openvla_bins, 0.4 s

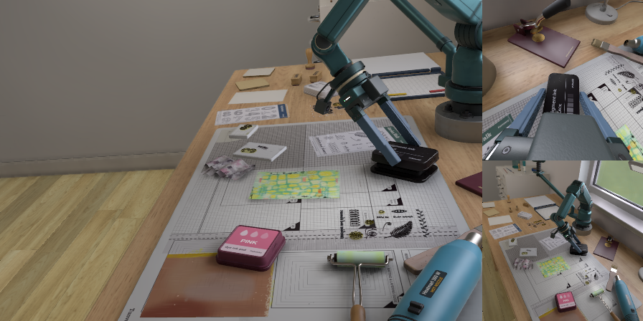R 285 -19 864, 57 81 -13, -67 37 -64, 68. Camera 412, -12 -91 -40

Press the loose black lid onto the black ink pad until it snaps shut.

129 132 130 128 128 128 185
